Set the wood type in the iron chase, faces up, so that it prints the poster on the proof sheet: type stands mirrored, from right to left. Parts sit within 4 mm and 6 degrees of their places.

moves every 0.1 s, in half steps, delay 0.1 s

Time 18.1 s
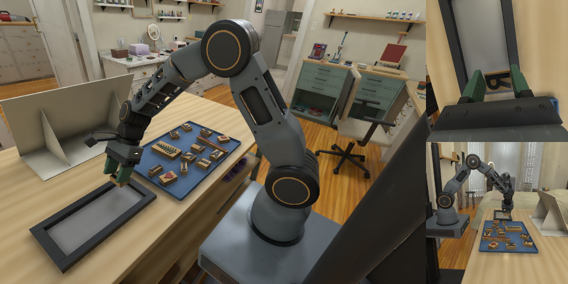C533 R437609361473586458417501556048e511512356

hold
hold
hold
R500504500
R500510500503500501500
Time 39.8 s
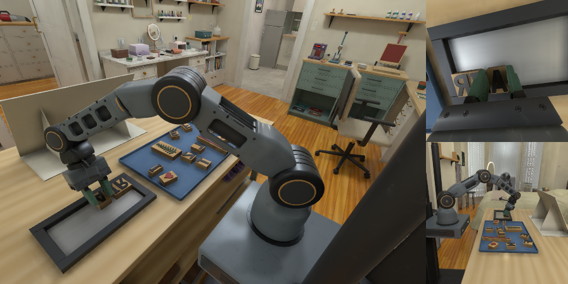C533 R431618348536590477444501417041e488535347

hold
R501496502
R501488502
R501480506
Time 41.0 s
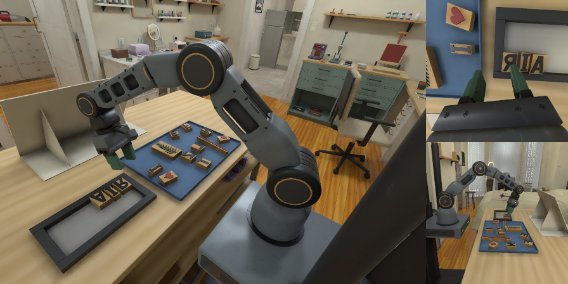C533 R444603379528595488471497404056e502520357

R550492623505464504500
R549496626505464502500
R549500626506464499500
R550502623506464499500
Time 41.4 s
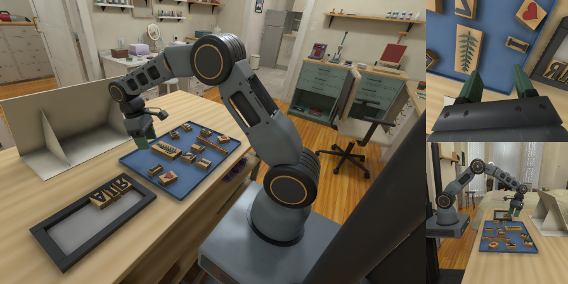C533 R456602409528596500501500400057e507519366

R550500623505464497500
R550500625507462496500
R549504626506462494500
R549506626505462493500
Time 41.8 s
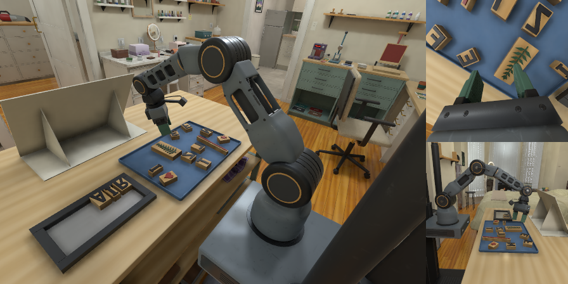C533 R466602432529595510525503403057e511522376

R548512624506460490500
R547516618508462489500
R543518606505466488500
R535522588503472489500
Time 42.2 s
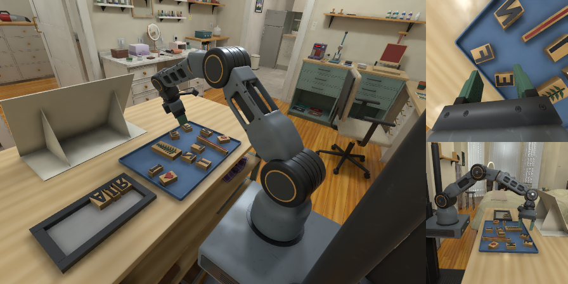C533 R477605457532592522551502414057e512530386

R523524560502480490500
R513522534501488493500
R506518515
R500512504
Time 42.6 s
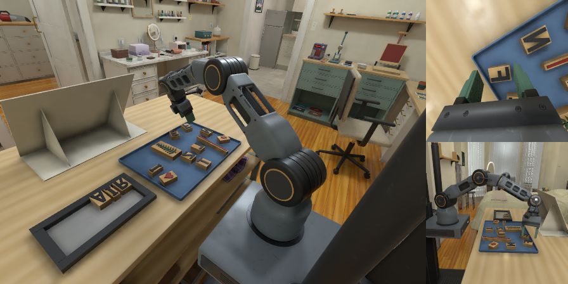C533 R481609466534591525560499420057e512535391

R498506501
hold
hold
R501510497
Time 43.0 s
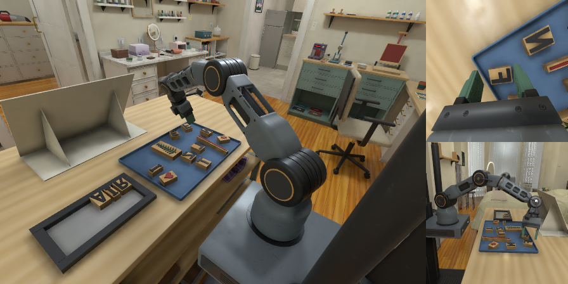C533 R481610466534590525560500420057e512536391

R503518496
R503520496
R504520498501500502500
R502520499
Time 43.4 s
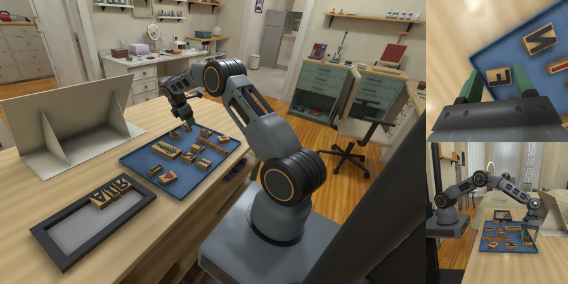C533 R481614466534591525560500420057e512536391

R500516500
R500512500
R500508500
hold
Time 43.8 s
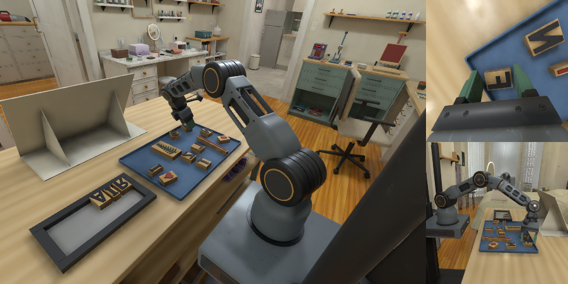C533 R481617466534591526560501420057e512537392

R500502500
R500500500500500500460
R500500500500500500460
R500500500500500500460
hold
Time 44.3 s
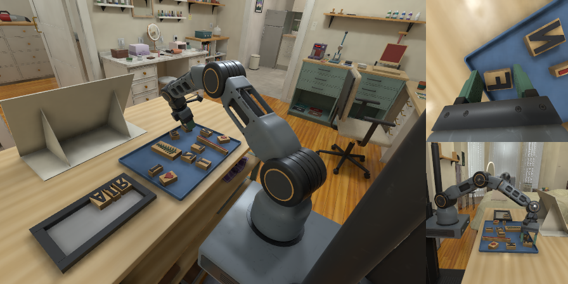C533 R481617466534591526560501420050e512538392

R500500500500500500460
R500500500500500500490
R500500500500500500490
R500500500500500500490
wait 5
R500492500
R500482500
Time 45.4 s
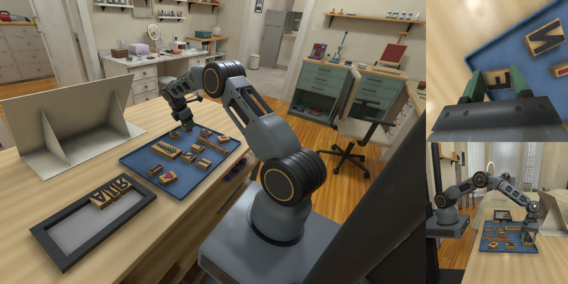C533 R481617466534591526560501420048e512537392

R499470498
R498460496
R494456485501498502500
R487458471502498504500
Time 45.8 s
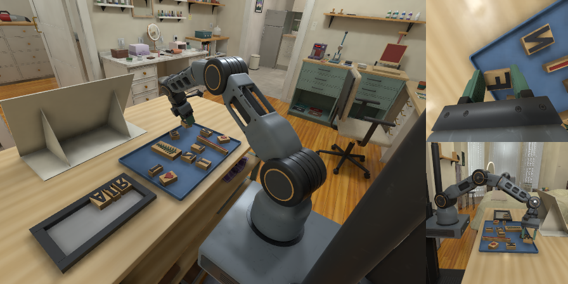C533 R481609464533591526560501420048e513533389

R474462443
R463468418501498502500
R453476394497494499500
R448482381494494497500
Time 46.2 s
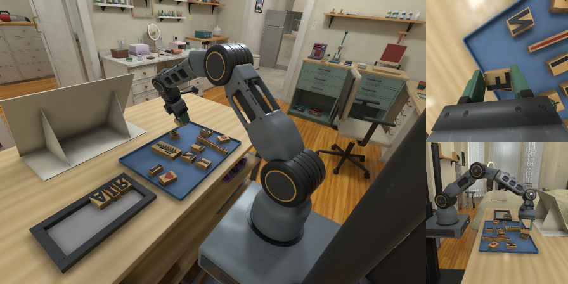C533 R473602448531591528562503422048e512523379

R447490374494492494500
R446496372494490494500
R447498374495490496500
R445500375495490496500
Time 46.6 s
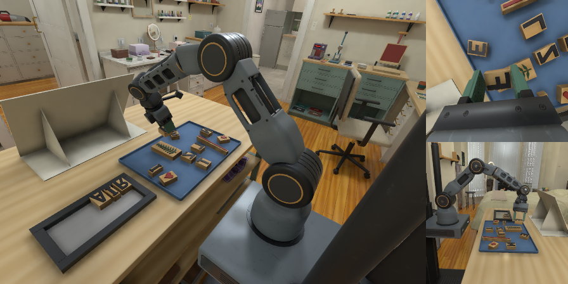C533 R461601421533591527568498426048e509518366

R446500372498490496500
R444502373499488498500
R446502377499488498500
R446502377500488500500
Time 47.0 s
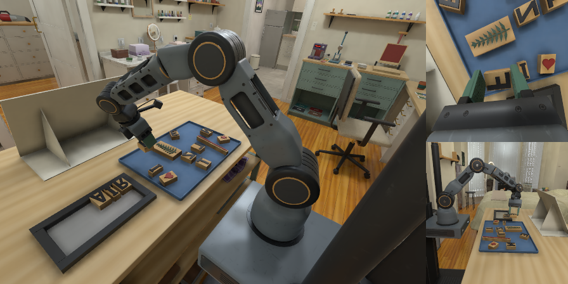C533 R449601393532590530574496433048e504517354

R445502375501488502500
R444506373502488504500
R443512376502488504500
R445516380500490504500
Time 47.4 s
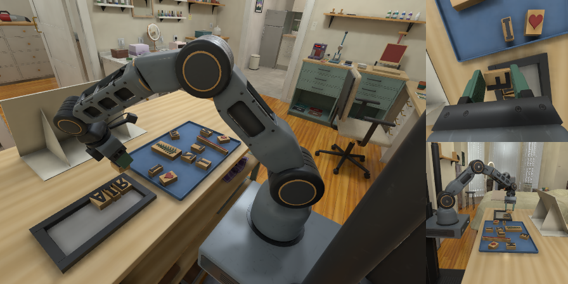C533 R436602366527590534580499440048e499520342

R451520390500492504500
R459524406501494502500
R469528433500496500500
R480528458
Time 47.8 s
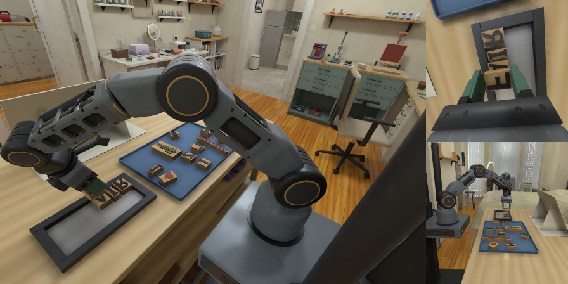C533 R426608345525590536583500443048e492528333

R491522482500498500500
R497516495
hold
hold
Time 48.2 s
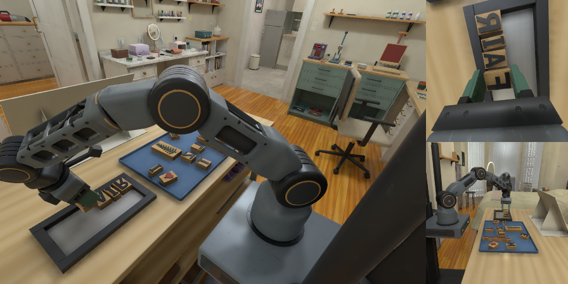C533 R426610344524590536583500444048e491530332

hold
R500500500
hold
R500504500499500503500
R498508501497500504500
R499510503497500504500
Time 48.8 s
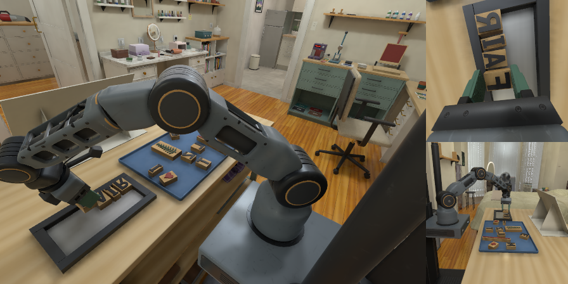C533 R426611344523590536583501444048e491530332

R500512500
R502510499
R500510500
R500512500
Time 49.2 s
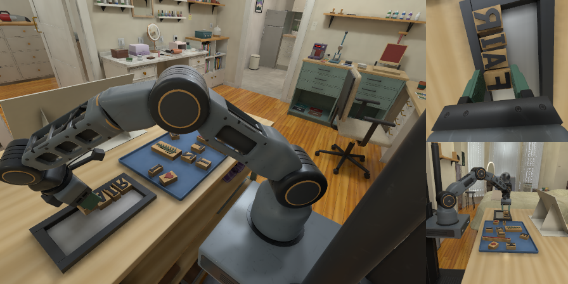C533 R426613344522591535583501444048e490531332

R500512500
R500510500
R500510500
R500510500
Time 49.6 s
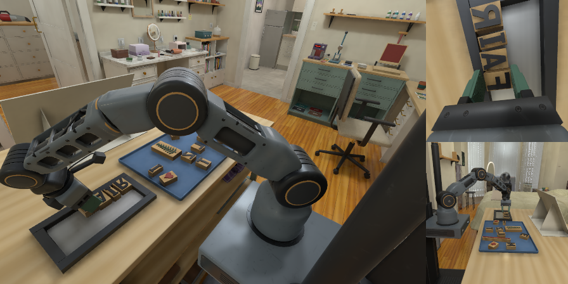C533 R426616344522591535583501444048e490532332

R500510500
R502506504
R504502507
R505498509
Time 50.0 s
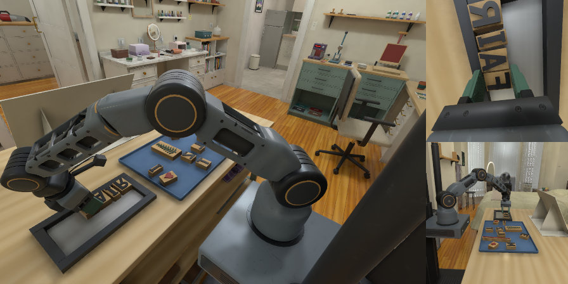C533 R426618344522591535583501444048e489532332

R505498509
R505500509
R503500510
R502500508
